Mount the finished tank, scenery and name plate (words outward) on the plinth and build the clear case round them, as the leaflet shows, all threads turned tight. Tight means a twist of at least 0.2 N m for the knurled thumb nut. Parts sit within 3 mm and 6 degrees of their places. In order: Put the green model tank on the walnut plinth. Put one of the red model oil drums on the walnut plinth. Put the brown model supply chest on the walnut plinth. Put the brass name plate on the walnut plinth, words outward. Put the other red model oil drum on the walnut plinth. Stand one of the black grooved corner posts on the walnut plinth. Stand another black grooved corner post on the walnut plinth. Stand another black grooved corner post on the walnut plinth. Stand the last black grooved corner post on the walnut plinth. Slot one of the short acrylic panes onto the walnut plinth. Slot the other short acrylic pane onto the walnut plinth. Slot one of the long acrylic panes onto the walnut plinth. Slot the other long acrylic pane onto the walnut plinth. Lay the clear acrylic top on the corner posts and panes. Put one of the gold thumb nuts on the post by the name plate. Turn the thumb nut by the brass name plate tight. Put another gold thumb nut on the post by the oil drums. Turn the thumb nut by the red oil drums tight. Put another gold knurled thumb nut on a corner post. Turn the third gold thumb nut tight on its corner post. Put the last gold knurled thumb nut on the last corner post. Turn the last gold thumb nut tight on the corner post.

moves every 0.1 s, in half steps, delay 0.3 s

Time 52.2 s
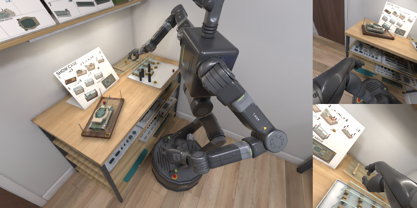C544 R454667546476596515418472549024t519558616i522605625m504590625r490541566l479539559e538582562 L524690356511566574598479504096t515512623i521394624m504394625r487393622l472396602e615640338

R586500546510538499500
R584500546510538499500
R585500548510538499500
R584502546510538497500
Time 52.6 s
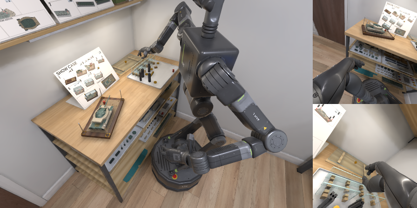C544 R472667556481594527433467567024t519558616i522605624m504590625r490541566l479539559e544578561 L524690356511566574598479504096t515512623i521394624m504394625r487393622l472396602e615639338

R584506546510538497500
R571528539510534497500
R548562528508524499500
R524594513504512498500
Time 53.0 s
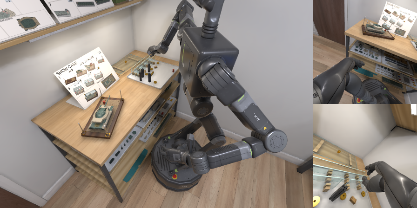C544 R492668567491592538455462581024t519558616i522605624m504590625r490541566l479539559e548574561 L524690356511566574598479504096t515512623i521394624m504394625r487393622l472396602e615640338

R507608505502504498500
R500598500
R500576498
R499548496i500503499
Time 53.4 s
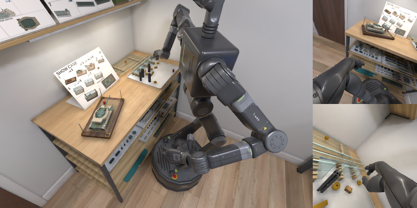C544 R499681571496591542464460584024t519558616i522605624m504590625r490541566l479539559e541581562 L524690356511566574598479504096t515512623i521394624m504394625r487393622l472396602e615640338

R499522496
Ri500502499
hold
Ri500498501
